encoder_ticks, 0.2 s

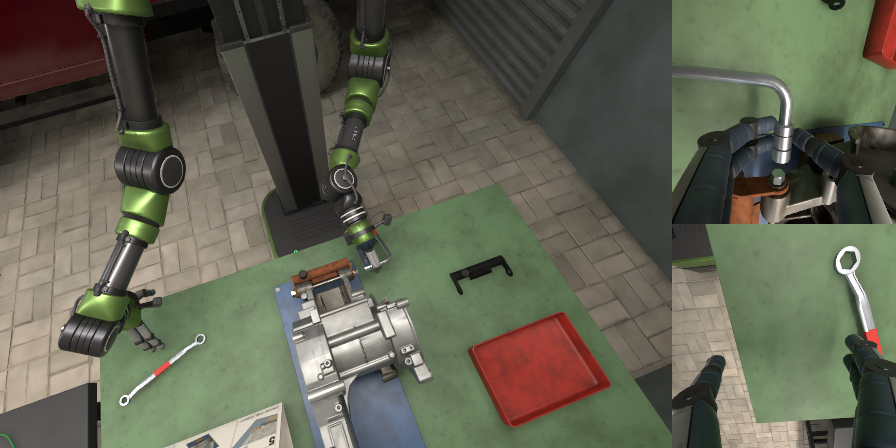R joints 34 25 58 -23 -115 -38, 447 -513 834, 0 0 -100, 100 0 0, 126, tips 0 -75 146, 12 74 147, -12 74 147. L joints -33 -9 95 -64 -43 -113, 518 76 869, 48 13 -87, 87 3 49, 14, tips 0 15 143, 12 -16 145, -12 -15 145. Torso joints 725. Base. Camera 760 -69 1682, -43 10 -90, 33 94 -5
2432,2327,2706,1783,736,1620,126,0,-75,146,12,74,147,-12,74,147,1668,1950,3124,1319,1560,763,14,0,15,143,12,-16,145,-12,-15,145,725,0,0,2048

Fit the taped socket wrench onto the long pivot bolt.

2433,2328,2706,1783,736,1620,126,0,-75,146,12,74,147,-12,74,147,1639,1965,3112,1307,1490,830,0,0,-6,132,12,3,137,-12,2,138,725,0,0,2048
